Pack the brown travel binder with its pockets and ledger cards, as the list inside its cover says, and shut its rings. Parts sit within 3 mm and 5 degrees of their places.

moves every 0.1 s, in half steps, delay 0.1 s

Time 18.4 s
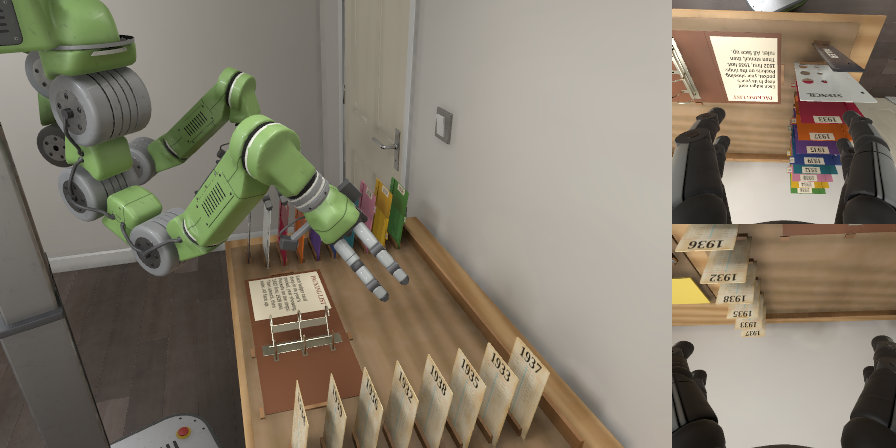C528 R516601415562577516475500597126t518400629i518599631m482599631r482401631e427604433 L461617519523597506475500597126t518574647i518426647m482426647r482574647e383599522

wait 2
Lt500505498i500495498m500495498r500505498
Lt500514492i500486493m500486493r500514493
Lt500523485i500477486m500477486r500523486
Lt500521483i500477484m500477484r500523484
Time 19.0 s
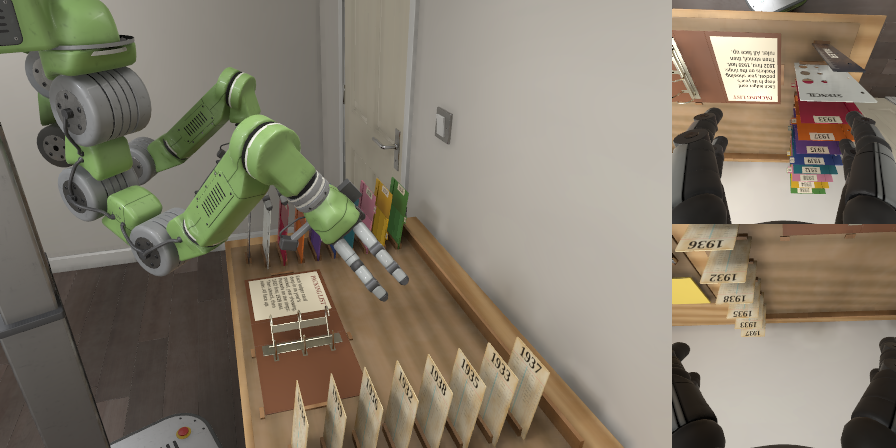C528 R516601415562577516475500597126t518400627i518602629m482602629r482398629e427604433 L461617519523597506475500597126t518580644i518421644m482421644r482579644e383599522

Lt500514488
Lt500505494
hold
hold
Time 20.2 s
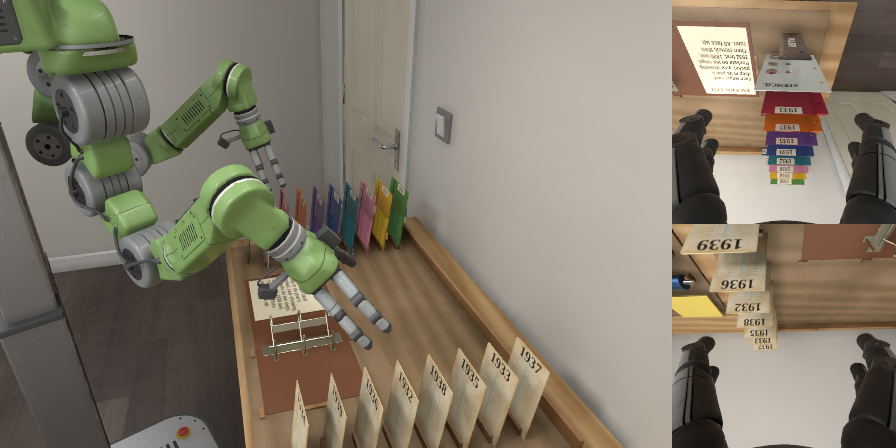C528 R508614400564575517475500597126t518419643i518584640m482584640r482416640e420610432 L458615541528596507475501597126t518584641i518416641m482416641r482584641e376597529

R421544492499502497500t500507502i500488504m500488504r500512504 L482486611503498492500t500498502i500503502m500503502r500497502
R425538504499500497500t500504501i500489502m500489502r500511502 L482486611505500493500t500500501
R447532486t500503500i500489501m500489501r500512501 L481486610505500493500t500498503
R476530457500500500500t500504500i500489500m500489500r500511500 L482488609503498492500t500492503i500514505m500514505r500486505
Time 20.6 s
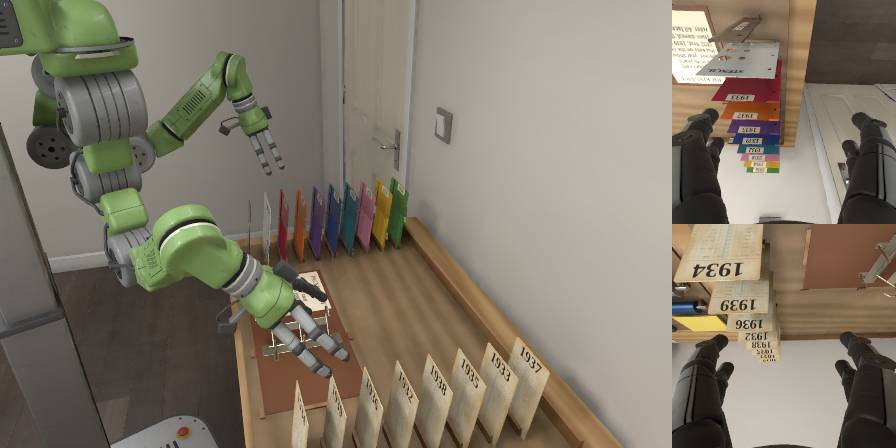C528 R493624396566573516476500597123t518430647i518569647m482569647r482431647e410614440 L455612564533594508475500597126t518582642i518420643m482420643r482580643e376597536

R501528431t500507499i500490499m500490499r500510499 L484488608503498492500t500480506i500532508m500532508r500468508
R516526419t500509499i500497499m500497499r500503499 L487486605503500492500t500500499i500497499m500497499r500503499
R516518431t500509500i500497500m500497500r500503500 L486486599505500493500t500507498
R509510455t500503501i500494501m500494501r500506501 L484488591503500495500i500482494m500482494r500518494
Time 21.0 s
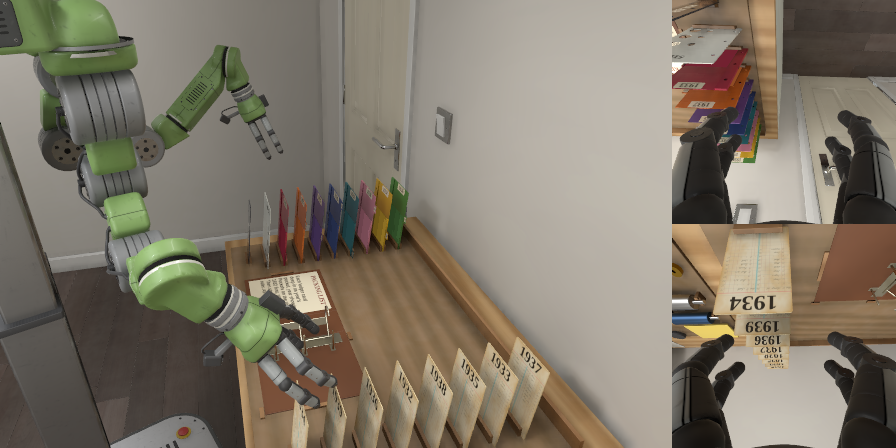C528 R492630384566573517475500597103t518438647i518557647m482557647r482443647e413615434 L452610587538592509475501597114t518569647i518439650m482439650r482561650e377596545

R501502481t500511502i500475500m500475500r500525500 L485492568503498495500
R498498496t500501500i500499500m500499500r500500499 L488494545
Rt500507500i500495500m500495500r500505500 L493498522
Rt500498498i500512499m500512499r500488499
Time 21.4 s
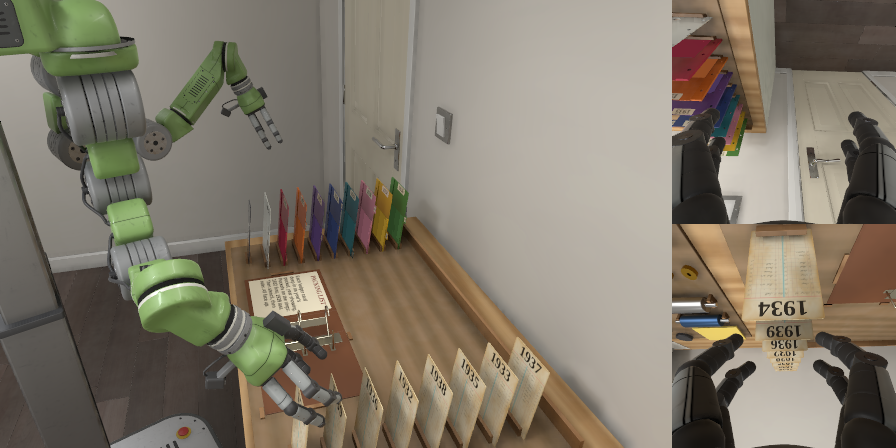C528 R493632378566573517476500597080t518447648i518543647m482543647r482457647e415615429 L450608602540591511474500597126t518579644i518421644m482421644r482579644e378595552

Rt500499499r500492500
hold
hold
hold
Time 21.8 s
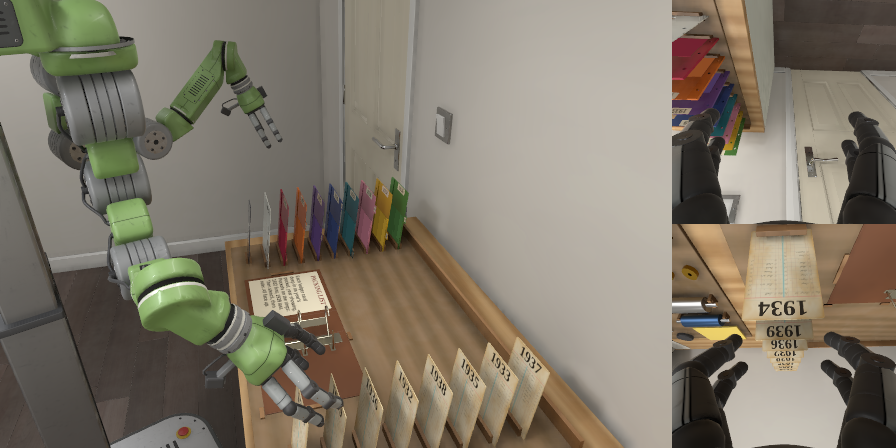C528 R493632378566573516476500597092t518446647i518554647m482554647r482446647e415615429 L450608603541591511474500597126t518579644i518421644m482421644r482579644e378594552

R497504501t500502500i500499500m500499500r500502500
R496514499
R496526499500502500500t500501500
R495534497i500499500m500499500
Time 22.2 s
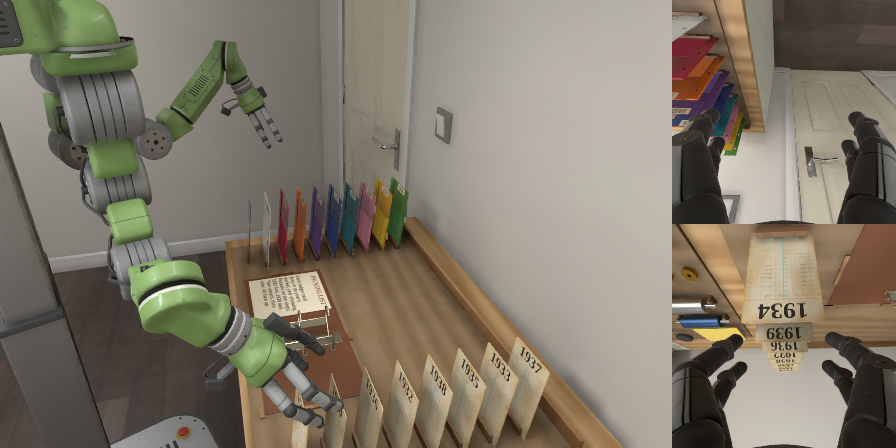C528 R493633378566573516476500597091t518447647i518554646m482554646r482446647e415615430 L450608603541591511474500597126t518579644i518421644m482421644r482579644e378594552

R494538498
R494536498
R494526498
R494514498
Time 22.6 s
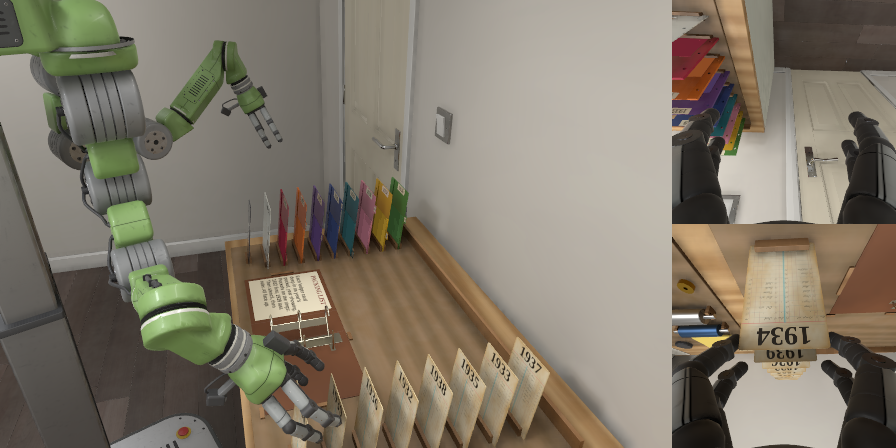C528 R493641378566573516476500597090t518447647i518553646m482553646r482447647e414618431 L450608603541591511474500597126t518579644i518421644m482421644r482579644e378594552

R496506499
hold
hold
Rt500502500i500497500m500497500r500502500
Rt500508500i500494500m500494500r500508500
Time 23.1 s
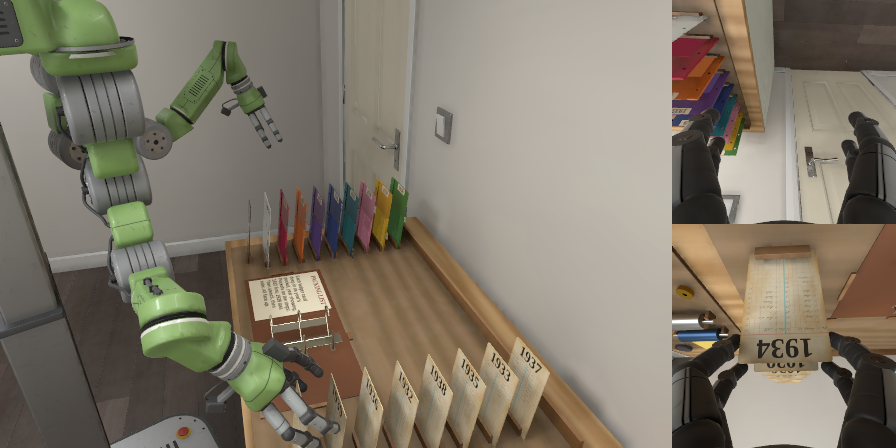C528 R492643378566573516477500597090t518447647i518553646m482553646r482447647e413618432 L450608603541591511474500597126t518579644i518421644m482421644r482579644e378594552

Rt500510500r500510500
Ri500494500m500494500r500504500
Rt500499500i500494500m500494500r500504500
Rt500498500
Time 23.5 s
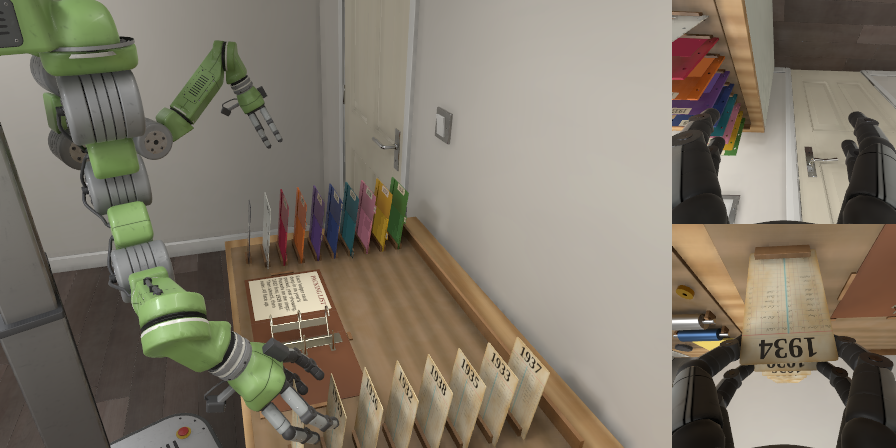C528 R492643378566573516477500597075t518456647i518547646m482546646r482455647e413618432 L450608603541591511474500597126t518579644i518421644m482421644r482579644e378594552

Rt500496500i500498500m500498500
hold
Rt500502500i500497500m500497500r500504499
R499492502i500496500
R499482502r500503500
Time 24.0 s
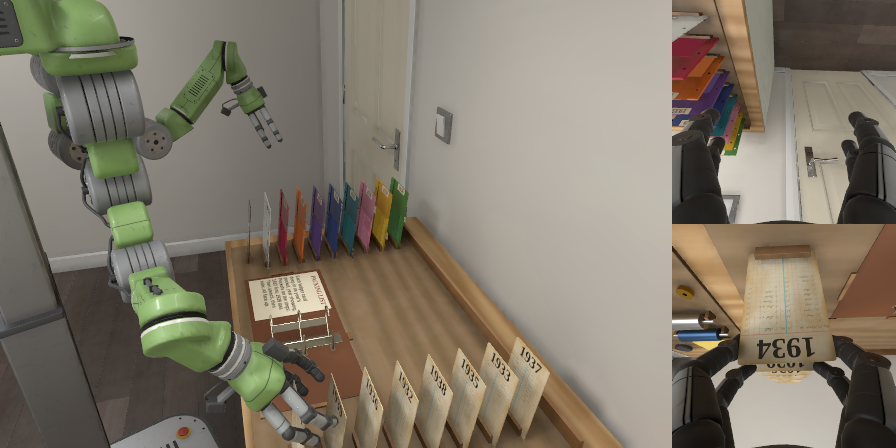C528 R492643378566573516477500597075t518453647i518544646m482542646r482459646e413618432 L450608603541591511474500597126t518579644i518421644m482421644r482579644e378594552

R499468509i500496500m500498500r500502500
R498458521t500502500
R492450543
R487446566
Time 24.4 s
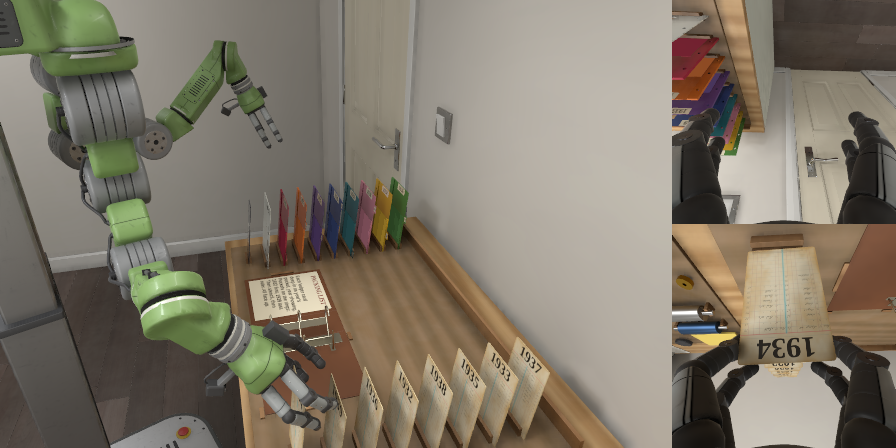C528 R492636381566573515477500597074t518453647i518543646m482540646r482461646e413617432 L450608602540591511474500597126t518579644i518421644m482421644r482579644e378594552

R481446584501500498500
R480448593
R492452589
R514458579
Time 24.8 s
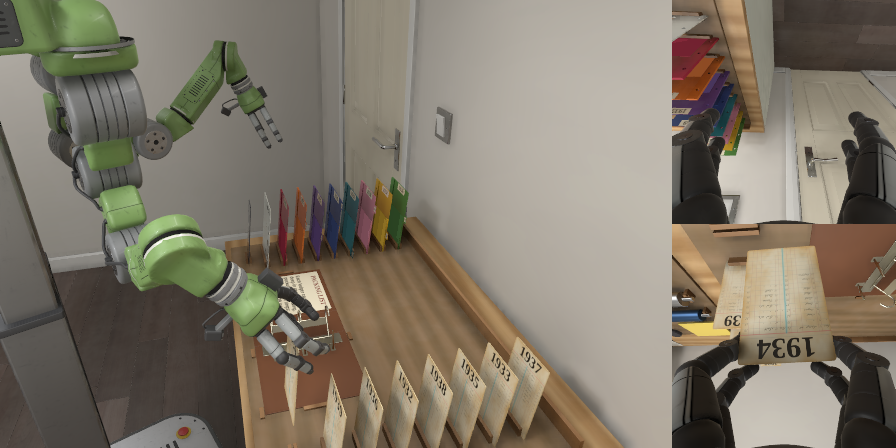C528 R489625398567573515477501597073t518453647i518543646m482540646r482461646e408615442 L450608603540591511474500597126t518579644i518421644m482421644r482579644e378594552

R546468563
R573476550
R593480541502498497500
R599482539
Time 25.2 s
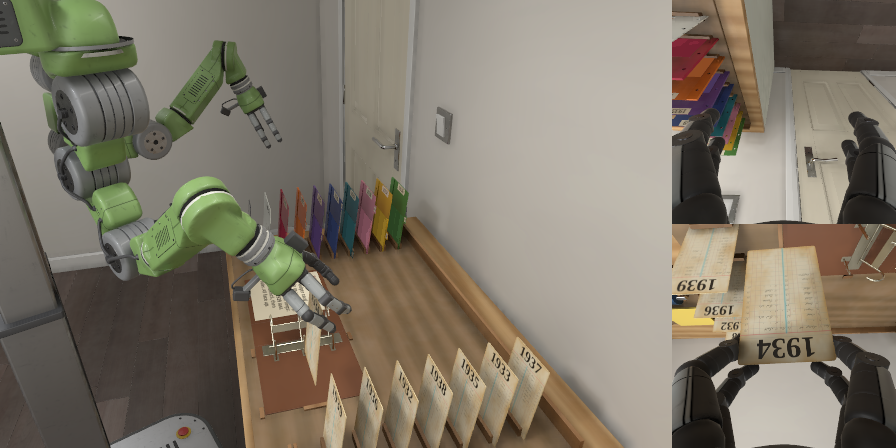C528 R500619411567573515477500597073t518453647i518543646m482540646r482461646e407614444 L450608603541591511474500597126t518579644i518421644m482421644r482579644e378594552

R598482540502500497500
R591482548
R574482562501500496500
R556482577
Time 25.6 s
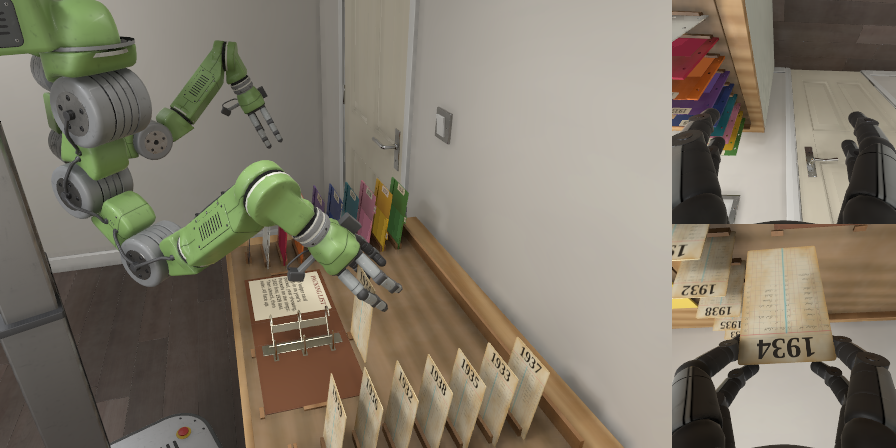C528 R521616421568572516477500597073t518453647i518543646m482540646r482461646e419613438 L450608602540591511474500597126t518579644i518421644m482421644r482579644e378594552

R542482591
R532480602501500496500
R524480606
R517482606
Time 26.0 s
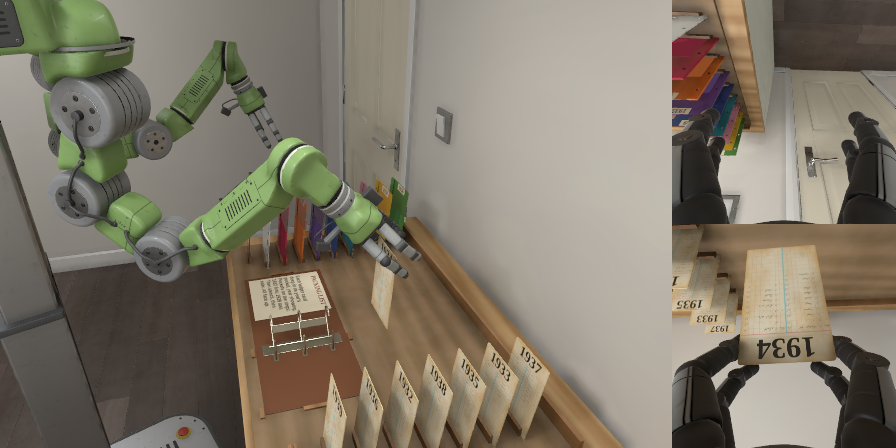C528 R530612440569570516477500597073t518453647i518543646m482540646r482461646e424612441 L450608603541591511474500597126t518579644i518421644m482421644r482579644e378594552

R509480608502500497500
R499480608
R492478608501500496500
R487478607
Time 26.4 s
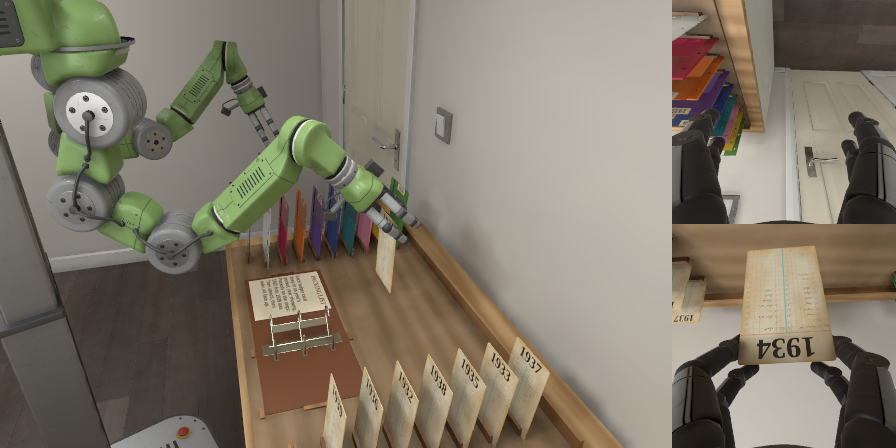C528 R532608463570569516478500597073t518453647i518543646m482540646r482461646e426611446 L450608603540591511474500597126t518579644i518421644m482421644r482579644e378594552

R481476606502498497500
R478474603502498497500
R485472601
R496472601502500497500
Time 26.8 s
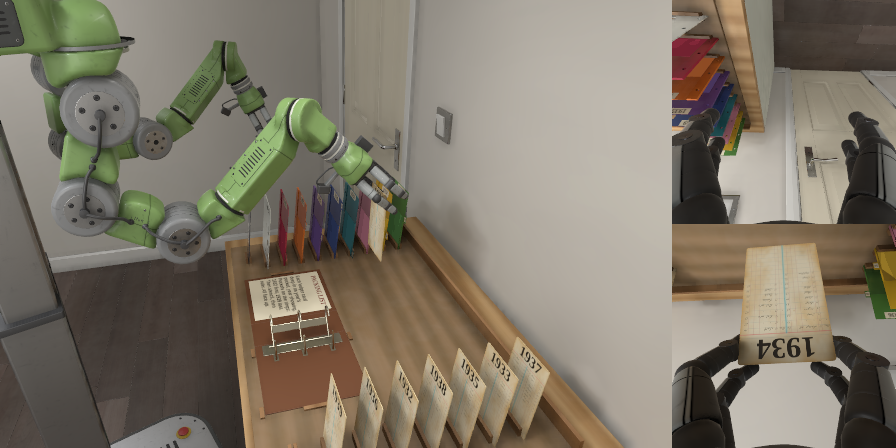C528 R528603485572567517477500597073t518453647i518543646m482540646r482461646e427610452 L450608603541591511474500597126t518579644i518421644m482421644r482579644e378594552

R512474603502500497500
R525476602501498496500
R532474602
R535474601502498497500
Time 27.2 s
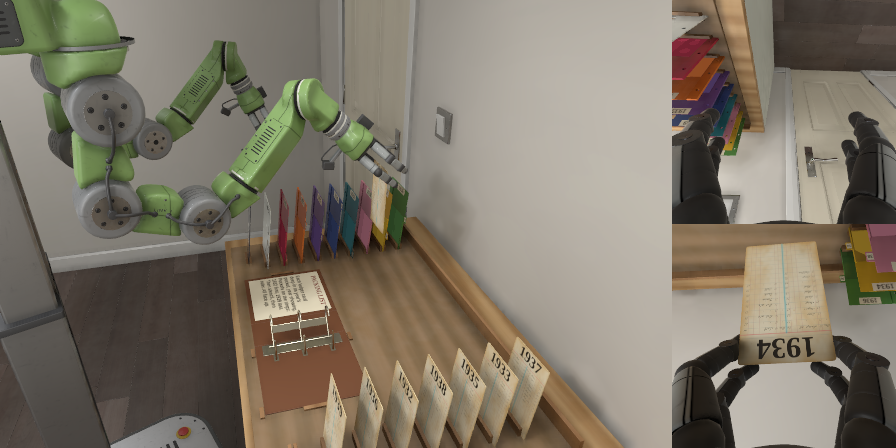C528 R532598507574566517477501597073t518453647i518543646m482540646r482461646e434605462 L450608603541591511474500597126t518579644i518421644m482421644r482579644e378594552

R533474600502500497500
R531476601502500497500
R521478601
R509486603502498497500
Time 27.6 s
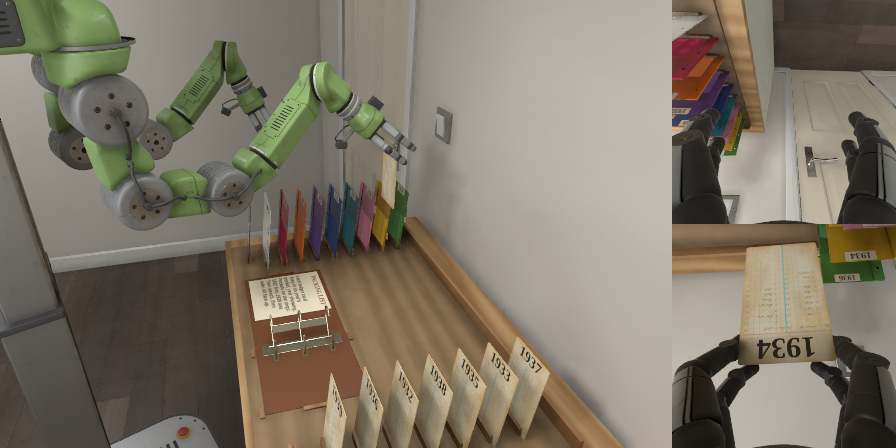C528 R539593529575564517478500597073t518453647i518543646m482540646r482461646e443597475 L450608603541591511474500597126t518579644i518421644m482421644r482579644e378594552

R495496603
R484506598
R481520584
R484534566
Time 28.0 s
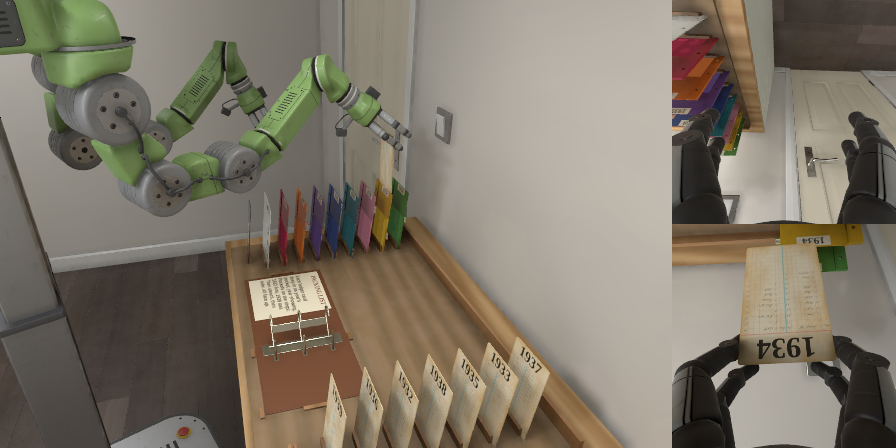C528 R538593550575563518477500597073t518453647i518543646m482540646r482461646e445590487 L450608603541591511474500597126t518579644i518421644m482421644r482579644e378594552

R492550540
R499558519
R504560505
R504552501
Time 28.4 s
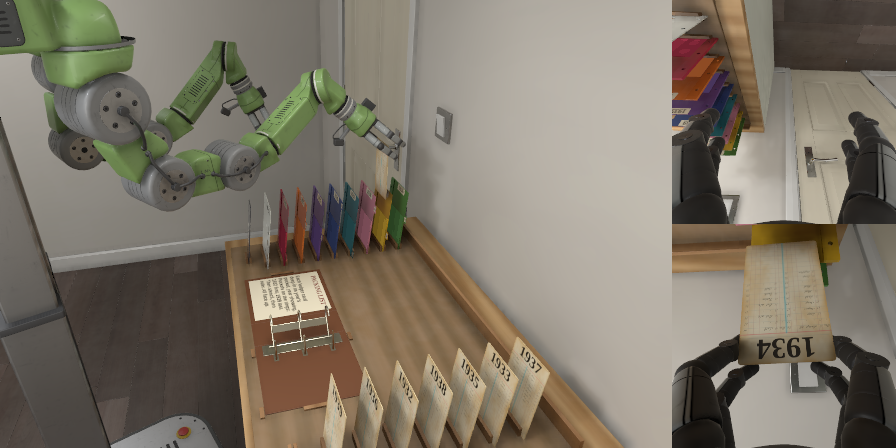C528 R537604559575563518477500597073t518453647i518543646m482540646r482461646e444591491 L450608603541591511474500597126t518579644i518421644m482421644r482579644e378594552

R504538498
R501524498
hold
R499502497
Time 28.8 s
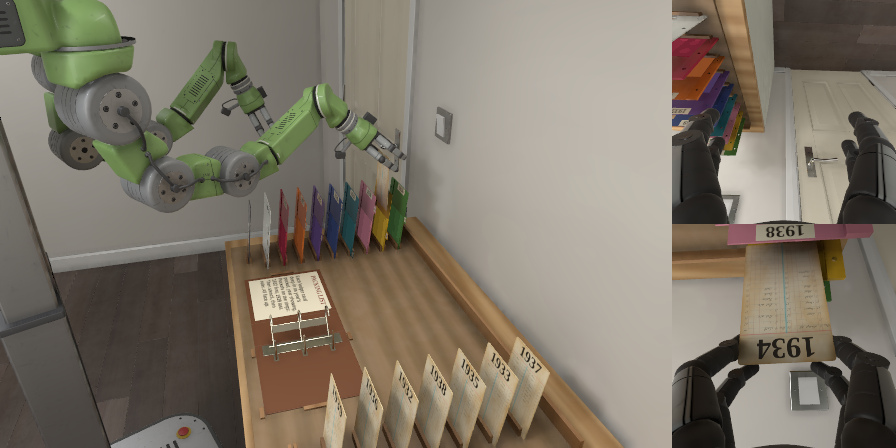C528 R538611559575563518477500597073t518453647i518543646m482540646r482461646e444594490 L450608603541591511474500597126t518579644i518421644m482421644r482579644e378594552

hold
hold
hold
hold
R498496496
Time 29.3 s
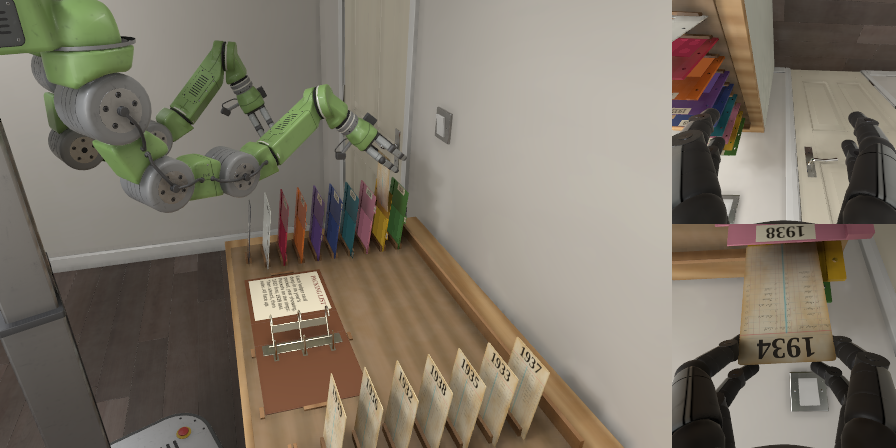C528 R538611559575563518477500597073t518453647i518543646m482540646r482461646e444594490 L450608603541591511474500597126t518579644i518421644m482421644r482579644e378594552

R499496494
hold
hold
hold
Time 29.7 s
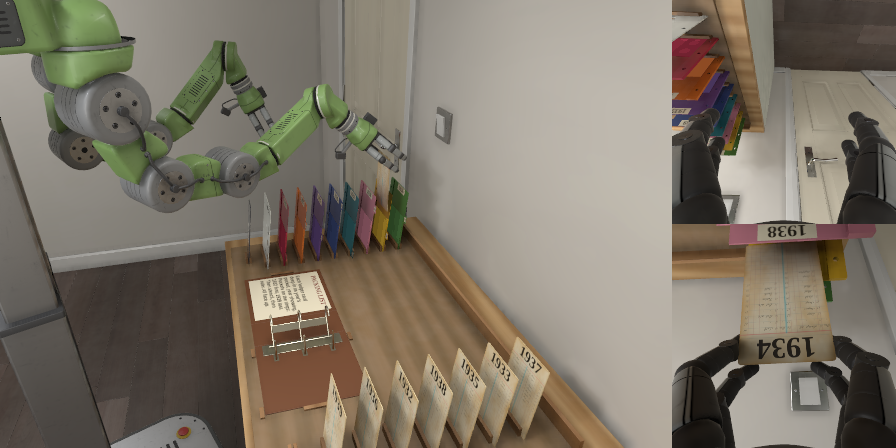C528 R538611559575563518477500597073t518453647i518543646m482540646r482461646e444594490 L450608603541591511474500597126t518579644i518421644m482421644r482579644e378594552

R501500498
R504502501501502498500
R509506504
R510510507503502499500
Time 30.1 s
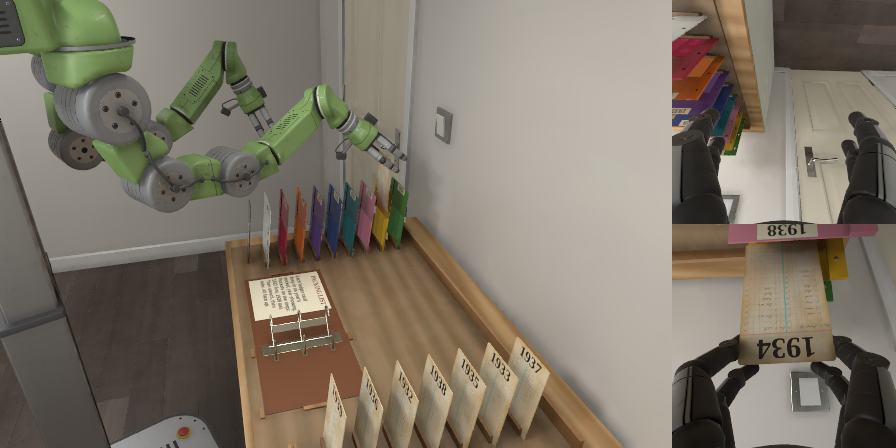C528 R539612559576563518477500597073t518453647i518543646m482540646r482461646e444594490 L450608603541591511474500597126t518579644i518421644m482421644r482579644e378594552

R509516504503502499500
R505524503
R502526501501500498500
R498530499
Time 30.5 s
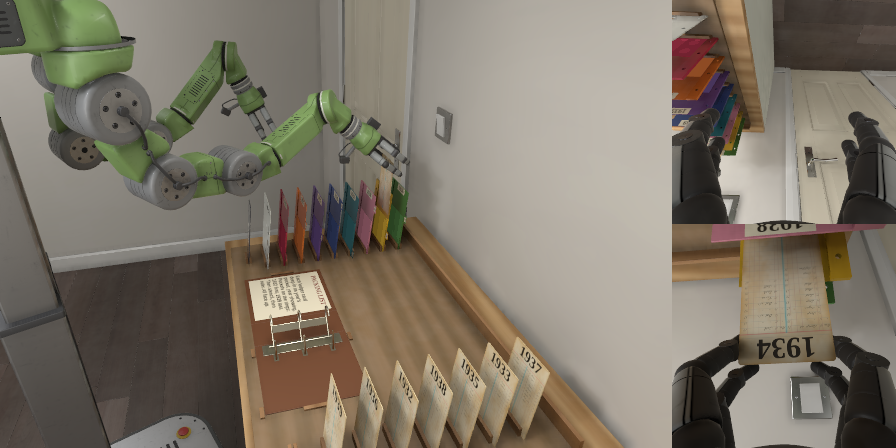C528 R541615560576562517479499598073t518453647i518543646m482540646r482461646e445594491 L450608603541591511474500597126t518579644i518421644m482421644r482579644e378594552

R497536498
R497536498
R498536499
R499532497
